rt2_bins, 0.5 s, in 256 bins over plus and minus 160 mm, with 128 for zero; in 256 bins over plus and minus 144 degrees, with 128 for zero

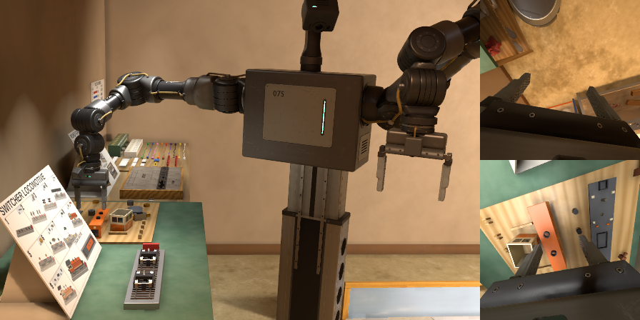R 288 -648 95, 0 1 -100, 50 -87 -1, 72. L 439 366 349, 0 0 -100, 0 100 0, 110. Base. Camera 1477 489 605, -88 -44 -21, -45 89 4

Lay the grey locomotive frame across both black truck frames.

0 134 52 122 128 128 128 88 128 128 128 128 128 128 0 128 128 128
